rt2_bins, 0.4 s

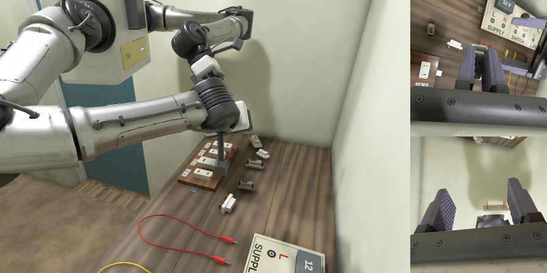R 413 -271 301, 18 76 -62, -96 1 -27, 72. L 388 -177 348, 57 -34 -75, -14 -94 32, 14. Base. Camera 422 -806 570, -12 87 -48, 99 13 -1

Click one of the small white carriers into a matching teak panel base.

0 129 117 109 49 98 134 59 98 158 75 156 140 117 255 128 128 128
